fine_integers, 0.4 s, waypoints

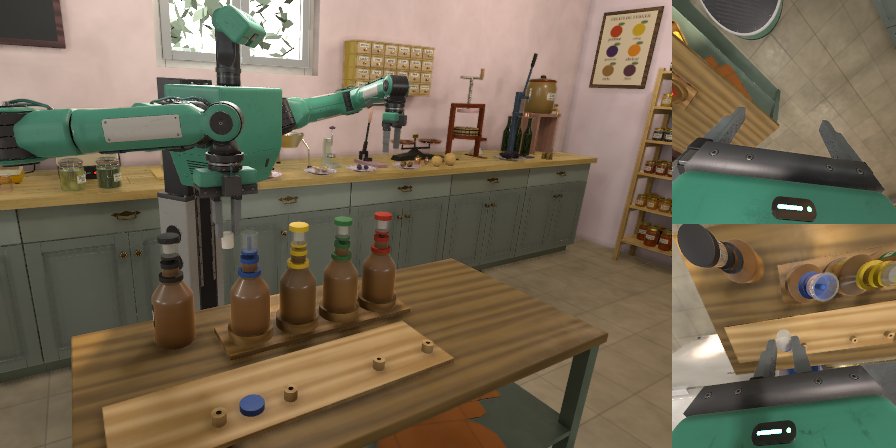R 404 -475 300, 1 -1 -100, 56 83 0, 22. L 462 384 381, 0 0 -100, 0 100 0, 110. Base. Camera 929 -1141 578, -38 87 -30, 91 41 4
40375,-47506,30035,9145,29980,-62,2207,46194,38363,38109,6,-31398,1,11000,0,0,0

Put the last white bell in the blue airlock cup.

39344,-39363,32680,9151,30027,15,1693,46212,38376,38101,6,-31410,12,11000,1,-2,3
